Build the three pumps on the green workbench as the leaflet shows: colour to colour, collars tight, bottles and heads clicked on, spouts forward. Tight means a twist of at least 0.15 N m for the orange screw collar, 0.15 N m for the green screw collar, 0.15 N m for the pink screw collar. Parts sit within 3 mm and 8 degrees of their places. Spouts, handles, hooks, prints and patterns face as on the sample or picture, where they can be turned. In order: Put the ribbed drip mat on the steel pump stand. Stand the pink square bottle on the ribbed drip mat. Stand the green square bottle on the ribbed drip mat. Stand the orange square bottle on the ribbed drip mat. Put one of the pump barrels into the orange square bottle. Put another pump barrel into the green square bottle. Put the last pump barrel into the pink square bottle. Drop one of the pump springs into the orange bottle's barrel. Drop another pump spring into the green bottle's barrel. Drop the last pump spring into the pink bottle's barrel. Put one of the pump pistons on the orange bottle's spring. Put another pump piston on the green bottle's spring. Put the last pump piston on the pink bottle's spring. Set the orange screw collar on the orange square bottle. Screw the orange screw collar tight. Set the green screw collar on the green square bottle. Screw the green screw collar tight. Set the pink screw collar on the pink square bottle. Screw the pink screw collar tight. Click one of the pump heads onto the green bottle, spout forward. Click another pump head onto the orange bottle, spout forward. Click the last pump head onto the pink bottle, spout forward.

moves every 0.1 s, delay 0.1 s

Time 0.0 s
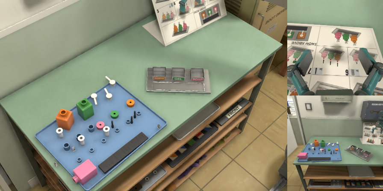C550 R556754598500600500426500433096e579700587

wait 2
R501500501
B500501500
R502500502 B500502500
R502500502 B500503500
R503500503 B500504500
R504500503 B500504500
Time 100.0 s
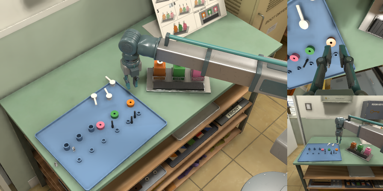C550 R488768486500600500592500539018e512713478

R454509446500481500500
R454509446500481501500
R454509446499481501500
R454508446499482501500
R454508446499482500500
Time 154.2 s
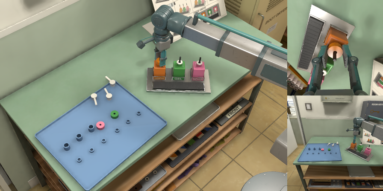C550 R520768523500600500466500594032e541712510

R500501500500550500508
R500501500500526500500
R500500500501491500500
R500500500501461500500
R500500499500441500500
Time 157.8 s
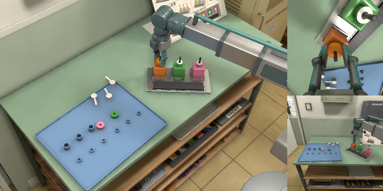C550 R520768522500600500553500415032e541713510

R500501500500568500500
R500501500500569500500
R500501500500570500500
R500501499500570500500
R500501499500570500500
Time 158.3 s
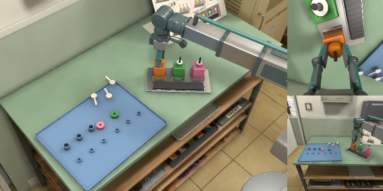C550 R520768523500600500463500407032e541713510

R500501499500570500500
R500501499500570500500
R500501499500570500500
R500501499500570500500
R500501499499570500500
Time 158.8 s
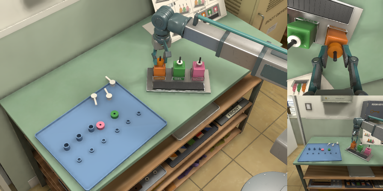C550 R520768523500600500402500483032e541713509

R500501499499570500500
R500501499499570500500
R500501499499570500500
R500501499500569500500
R499501499500569500500
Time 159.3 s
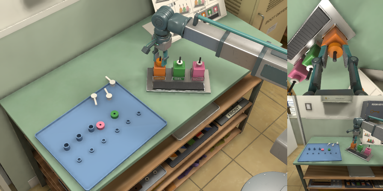C550 R520769523500600500433500574032e541713509

R499501499499570500500
R499501499499567500510
R499501500500550500508
R499500500500526500500
R500500500500491500500
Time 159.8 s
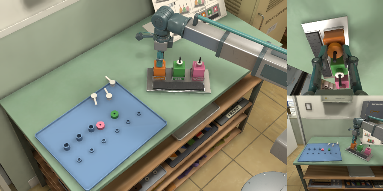C550 R520769522500600500526500597037e541713509

R500500500500462500500
R500500500500443500500
R500500500500435500500
R500500500500433500500
R500500500500432500500
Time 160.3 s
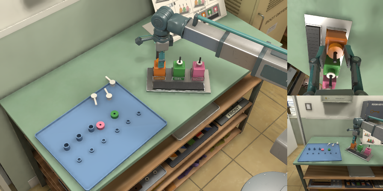C550 R520769522500600500476500597040e541713509

R500500500500432500500
R500500500500432500500
R500500500500433500500
R500500500500433500500
R500500500500433500500
